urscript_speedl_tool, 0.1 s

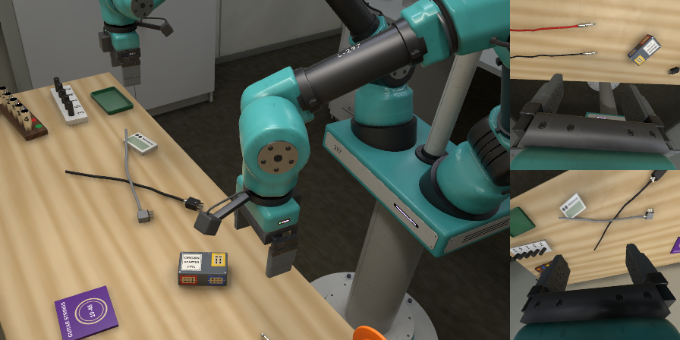R -263 557 1048, 0 100 0, 46 0 -89, 92. L 48 549 519, 0 100 0, -46 0 89, 94. Camera 836, 4 62 78, 100 -7 0

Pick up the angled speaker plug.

speedl(in_tool([-0.009, 0.027, 0.030, 0.00, 0.00, 0.35]), a=5) # right
rq_move(115) # right
speedl(in_tool([0.000, 0.000, 0.000, 0.00, 0.00, 0.00]), a=5) # left
rq_move(0) # left
